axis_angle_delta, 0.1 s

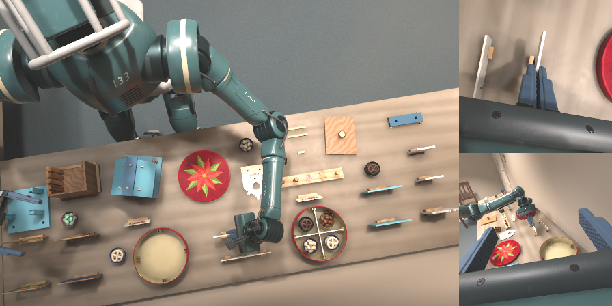R 447 -177 372, 27 96 -9, 96 -27 1, 110. L 504 297 67, 5 -50 -86, -99 -10 1, 2. Base. Camera 465 300 1182, -20 1 -98, 6 100 0

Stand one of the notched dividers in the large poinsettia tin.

right position: 0.0 0.0 0.0
left position: 0.8 -3.8 2.7; rotation: 0.02 0.28 -0.96 0.3; gripper: 0.0
base: 0.0 0.0 0.0
